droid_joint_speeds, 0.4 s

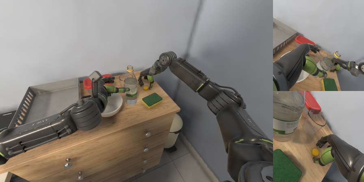R joints 65 47 -50 75 74 -70 -11, 612 -300 26, -1 0 -100, 87 49 -1, 44, tips 15 18 124, 24 76 126, 6 76 125, -10 40 66, -22 39 60. L joints 75 19 -80 115 10 -71 151, 511 -115 155, 38 -86 -34, -91 -41 0, 86, tips 15 4 125, 24 -97 126, 6 -97 126, -10 -40 66, -22 -39 59. Torso joints 339. Camera 102 -34 458, 71 -29 -64, -37 -93 0

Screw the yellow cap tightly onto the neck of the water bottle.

[-0.05, 0.00, 0.00, 0.00, -0.01, 0.05, -0.01, 0.55, 0.000, 0.000, 0.000, 0.000, 0.000, 0.000, 0.000, 0.000, 0.000, 0.000, 0.000, 0.000, 0.000, 0.000, 0.000, 0.00, 0.00, 0.00, 0.00, 0.00, 0.00, 0.00, 0.11, 0.000, 0.000, 0.000, 0.000, 0.000, 0.000, 0.000, 0.000, 0.000, 0.000, 0.000, 0.000, 0.000, 0.000, 0.000, 0.000]
